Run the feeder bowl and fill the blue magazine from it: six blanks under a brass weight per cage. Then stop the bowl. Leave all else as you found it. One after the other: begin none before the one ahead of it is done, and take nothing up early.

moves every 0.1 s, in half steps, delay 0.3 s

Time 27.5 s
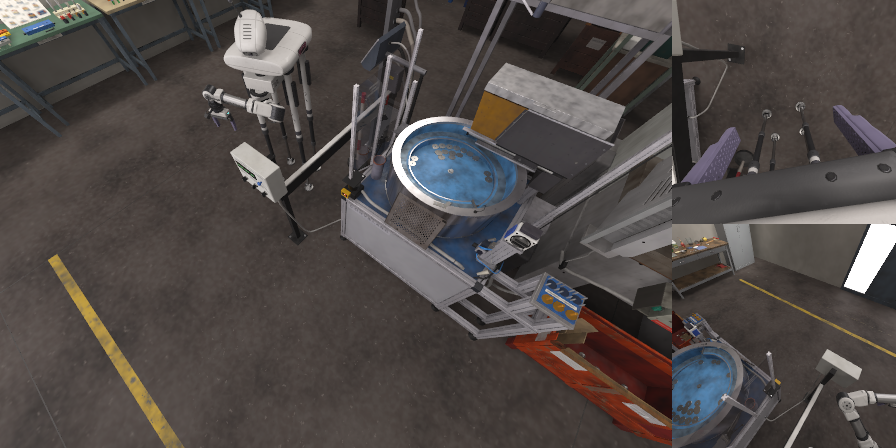C562 R328773567500600500405500530110e414741560

hold
R500496500
R500484500e500484500
R500466500e500466500
R500452500e500454500
R500446500e498452500
R500450500e498454500
R500454500e500456500
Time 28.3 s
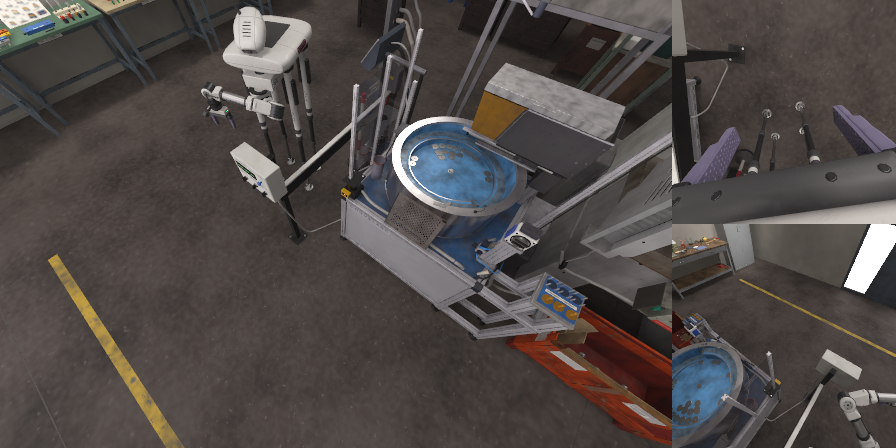C562 R328767567500600500405500530110e414735560

R500458500e500456500
R500458500e500456500
R500458500e500456500
R500464500e502460500
R500478500e502470500
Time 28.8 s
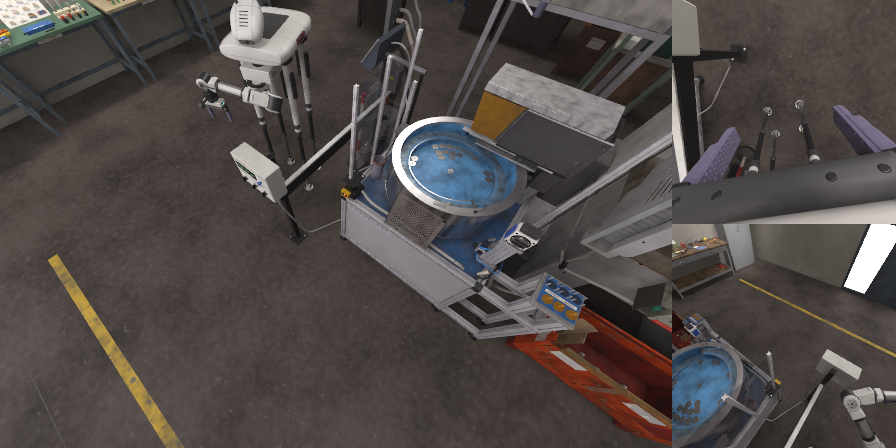C562 R328754567500600500405500530110e413724560

hold
hold
hold
hold
hold
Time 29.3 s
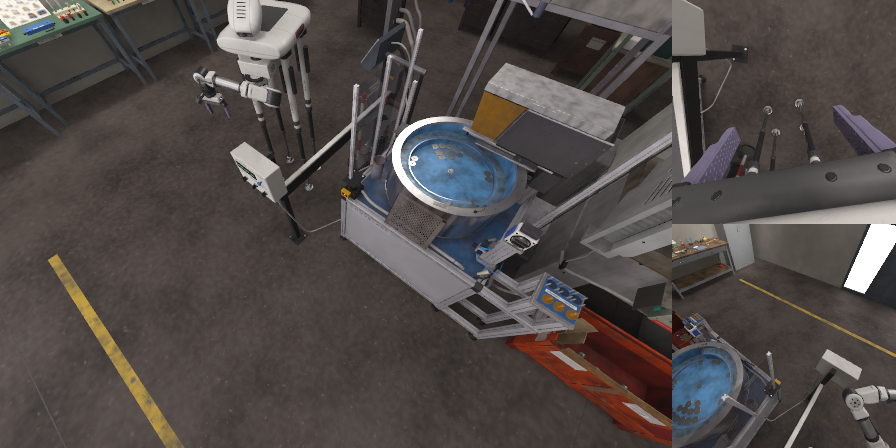C562 R328750567500600500405500530110e414718560

hold
B501498501
B503496502
B505493502
B506491503
B507489504
B509487505
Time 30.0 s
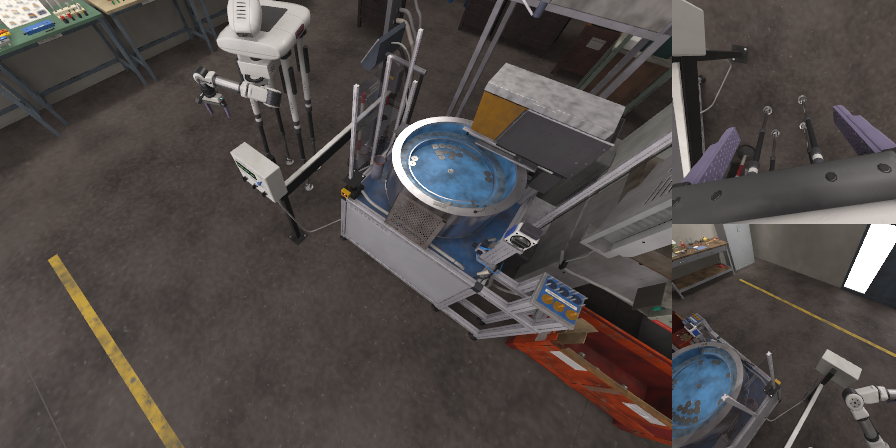C562 R327749567500600500404500529110e412718560

B511485505
B512483506
B513481507
B514479508
B516476509
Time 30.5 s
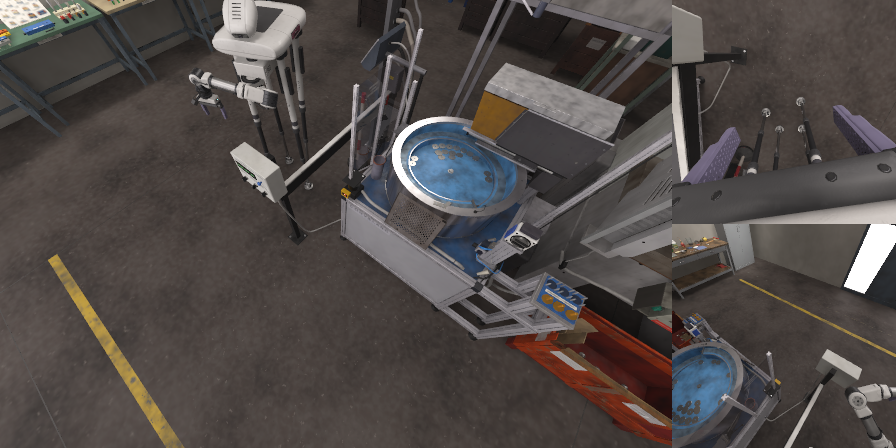C562 R322749564500600500404500528110e408718558

B518474510
B519473510
B520471511
B521469511
B522468512
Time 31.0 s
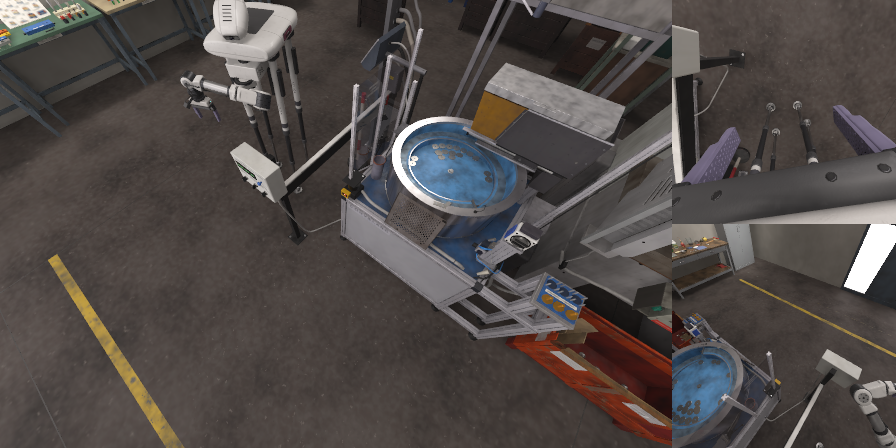C562 R311749557500600500403500525110e396718553

B523466512
B525465513
B526463514
B527462515
B528460515
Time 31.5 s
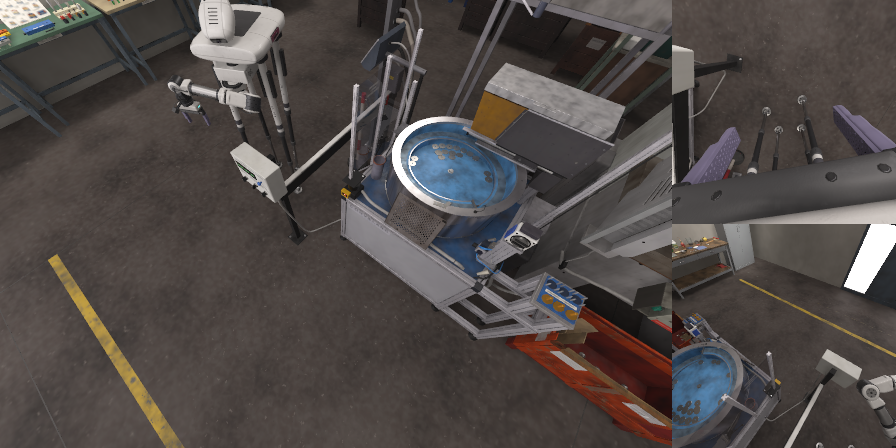C562 R299749549500600500402500521110e386718549

B529459515
B529458515
B530457516
B531456517
B531455517
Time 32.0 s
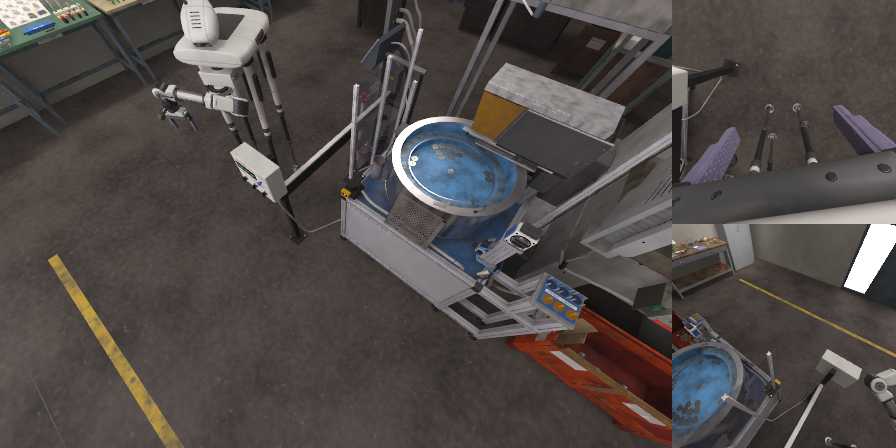C562 R284749536500600500401500516110e370718541

B532454517
B532454517
B533453517
B533453518
B533452518
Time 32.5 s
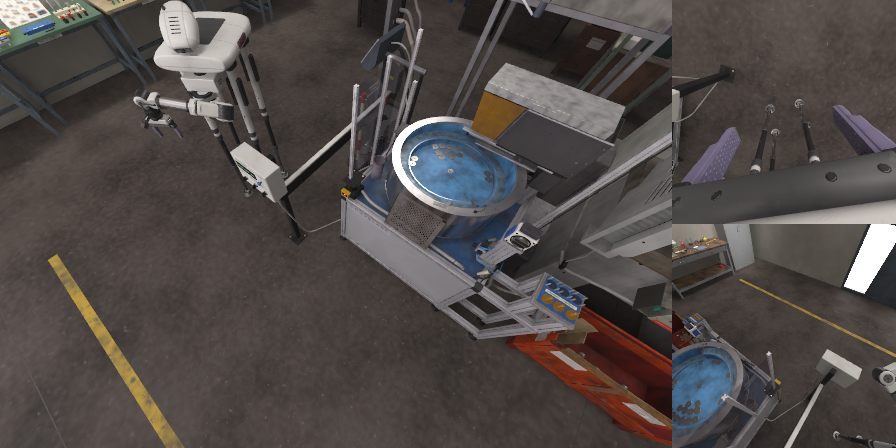C562 R264749520500600500400500510110e348718529

B533452518
B534452518
B534452518
B534452518
B534452518
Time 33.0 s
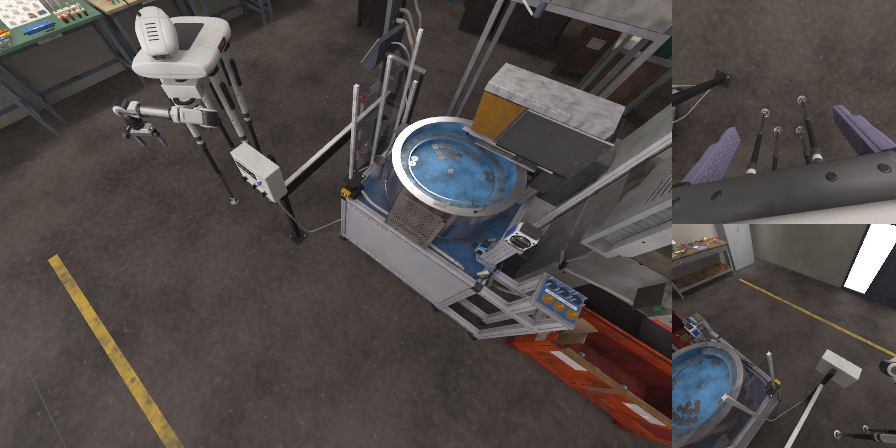C562 R247749502500600500400500503110e330718517

B533452518
B533453517
B533453517
B533454517
B532454517
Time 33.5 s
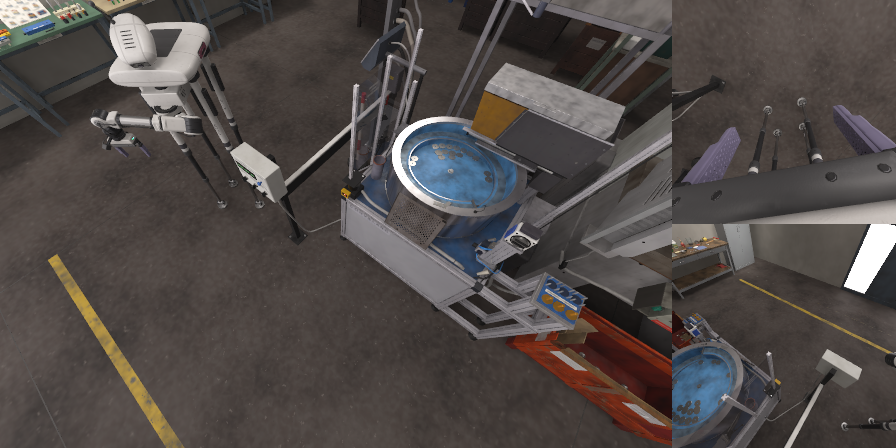C562 R232749485500600500400500497110e316718506

B531455517
B530456517
B530457516
B529458515
B529459515
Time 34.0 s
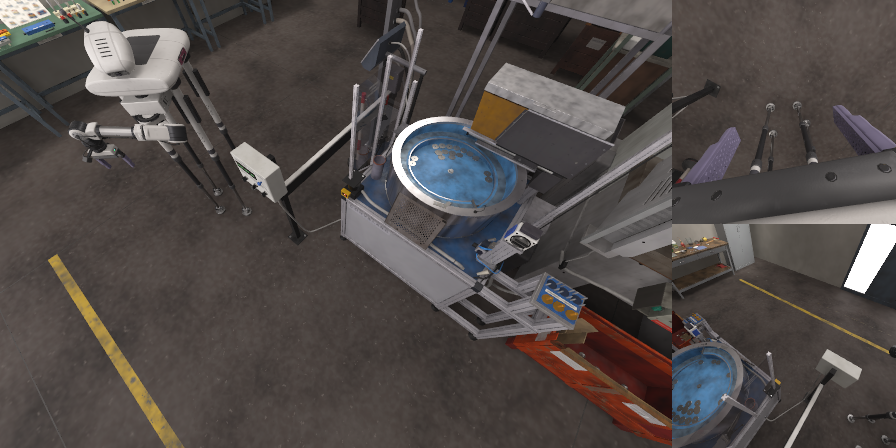C562 R216749465500600500400500490110e296718490

B528460515
B527462514
B525463514
B524464513
B524466513
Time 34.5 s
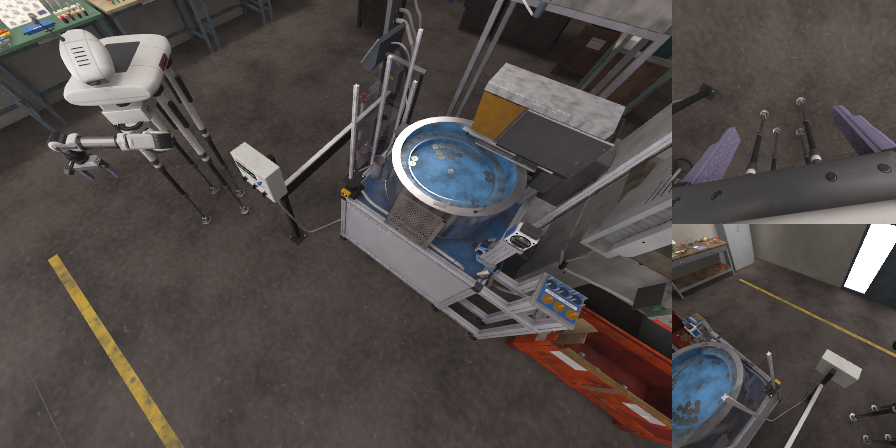C562 R205749449500600500401500485110e285718480

B523468512
B521469512
B520471511
B519473510
B518475509
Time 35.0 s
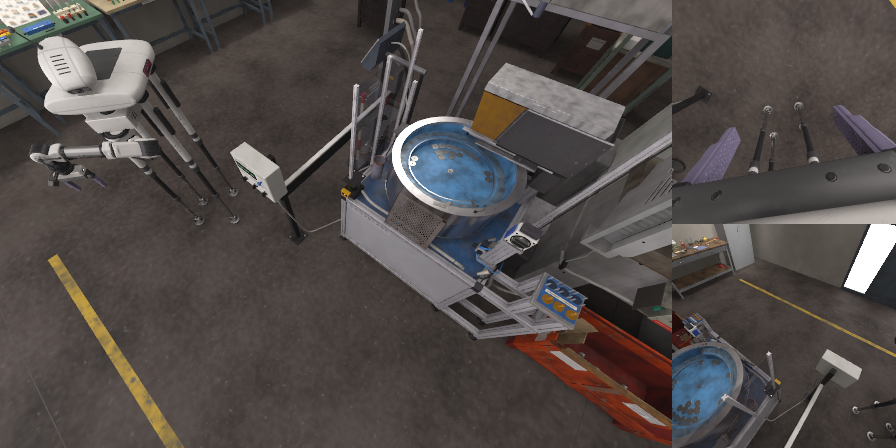C562 R194750432499600500402500480110e272718466

B516476508
B514478508
B513481507
B512483507
B511485506
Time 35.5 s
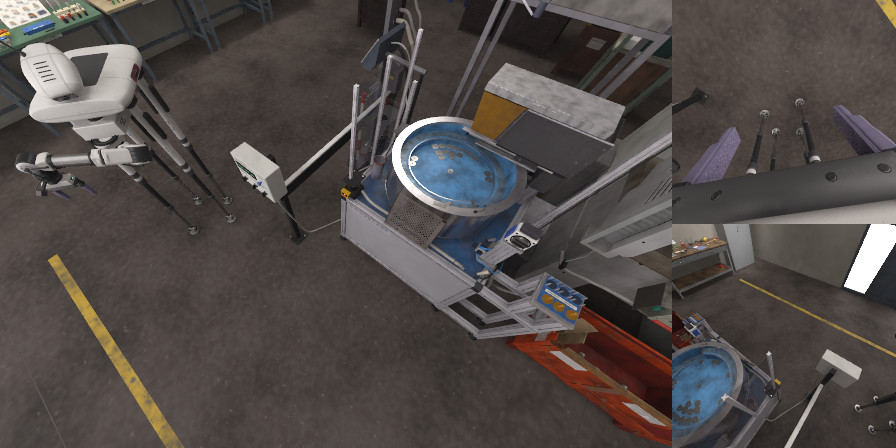C562 R188750421499600500403500477110e266718459

B509487505
B507489504
B506491503
B504494502
B503496501
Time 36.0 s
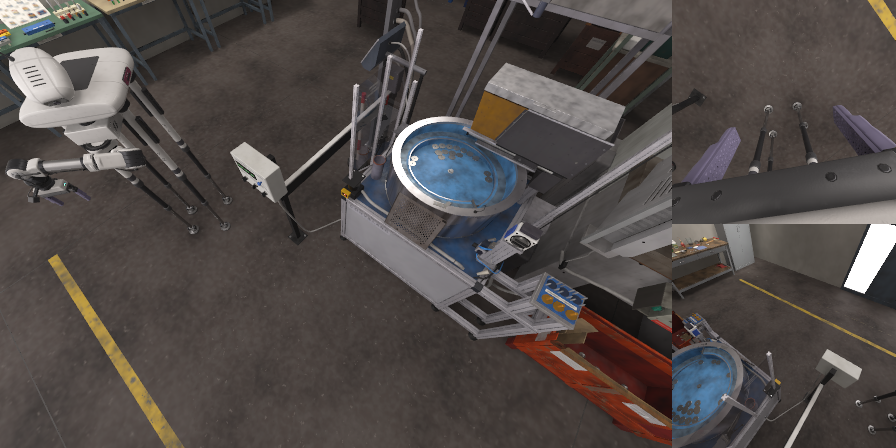C562 R184750413500600500403500475110e261718452

hold
hold
hold
R501498508505498503460
R503496516509496509460
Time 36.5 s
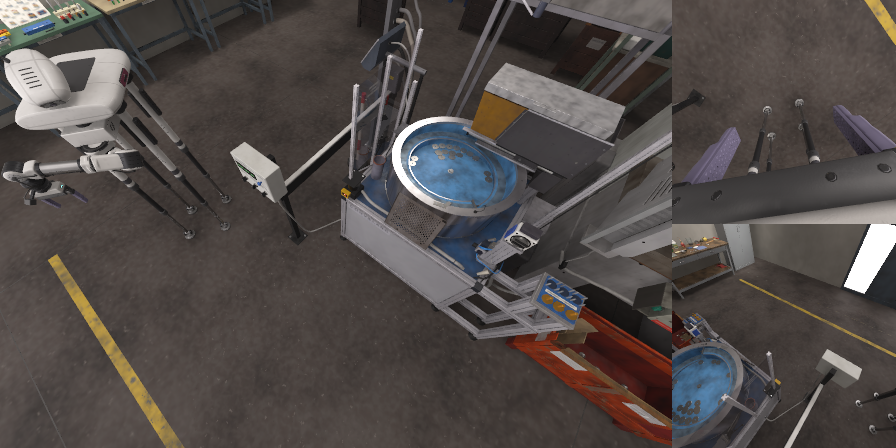C562 R183749411500600500403500474110e260718451

R504492524517494516460
R505490534524492521500
R506490539528490524500
R508490539528490526460
R508490539529490528460
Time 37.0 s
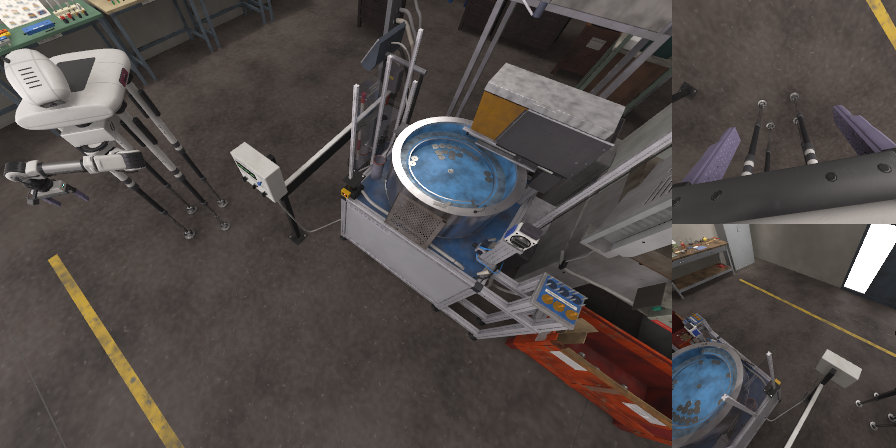C562 R184748415492599509404494471105e263721453

R508488539530490525466
R509486541530490525500e523534529
R508486539530492525500
R510484539530492525500
R510484539530492525500
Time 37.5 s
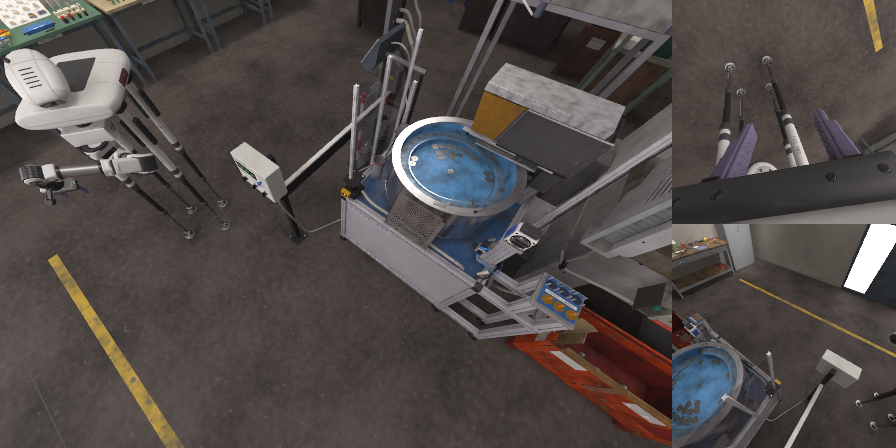C562 R186745425468589531410482459053e269732458

R512482539532494525500
R514480538532496525500e517542532
R518480538534498523500e515538532
R522480539534500521500e513540530
R526480538534502521500e511540529
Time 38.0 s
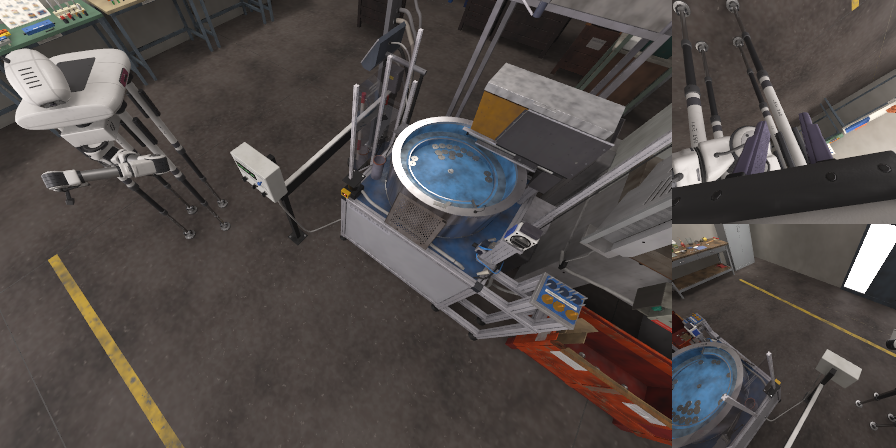C562 R188742435448570548418475448036e274741464

R532480537534504521500e509542529
R538482536535508519500e509538533
R545484537535510517500
R553486538535514515500
R559490537532518513500e505536532
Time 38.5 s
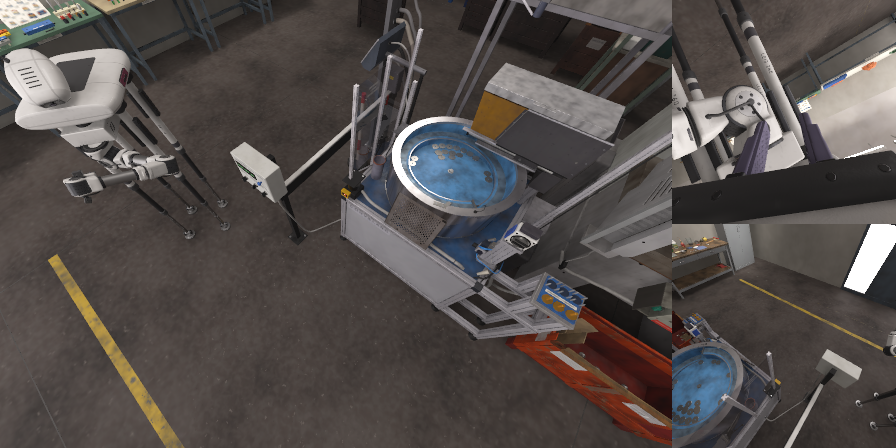C562 R195736445437538567423477441036e277754474

R553494528526516508500e502524522
R543496517517514505500e496548499
R537500514512512502500e478616463
R537504514511512502500e458658440
R541504514512512502500e436660431
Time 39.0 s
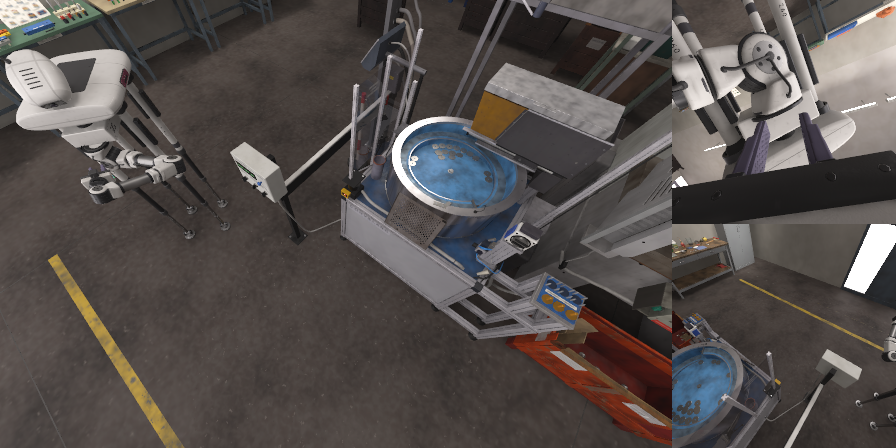C562 R209733454443511581418484445036e278763480

R549506516512516500500e412656421
R558510519512518498500e396642420
R564516518512520498500e400610435
R576520518512522496500e399588441
R592526520511526492500e398572444
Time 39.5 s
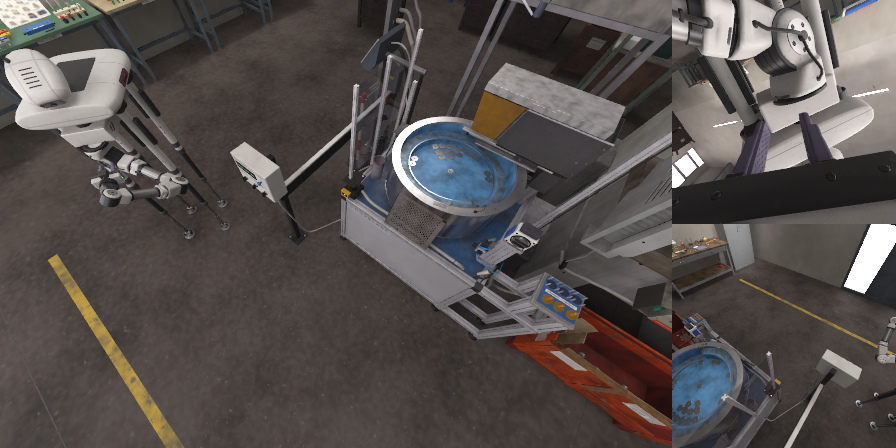C562 R220734458453502588412488454036e260803463

R606536519509530491500e409556452
R612542518504532489500e430536467
R616544518502532488500e452524479
R616544516500530486500e470514491
R616546516498530486500e476510492
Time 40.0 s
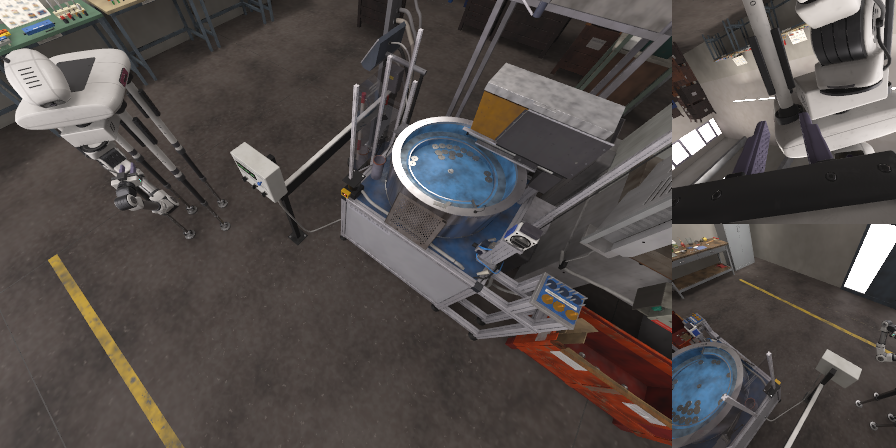C562 R240740463470496595405495470036e240818452

R616546514498530486500e474508488
R614548514497532484500e473508484
R613548512495532485500e475506484
R615548512495532483500e489504496
R615548512495530483500
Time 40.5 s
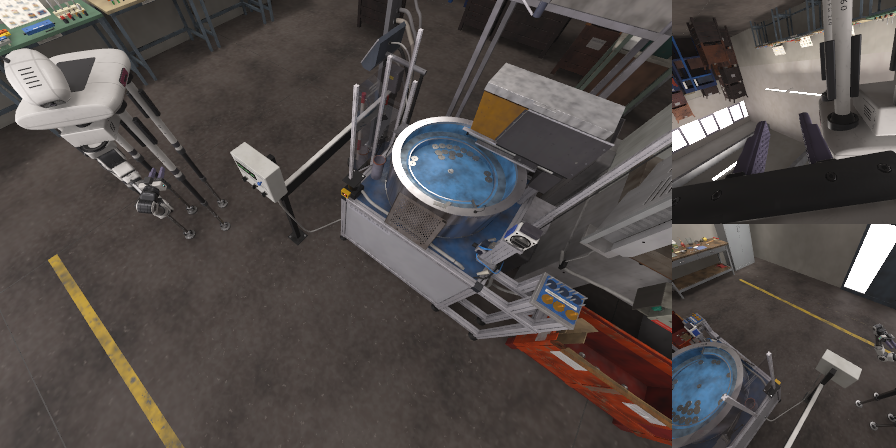C562 R270752467495497600400507495036e231823449

R615550512493530483500
R615550510493532483500
R613550510493532481500
R613550510493532481500
R613550510491532481500
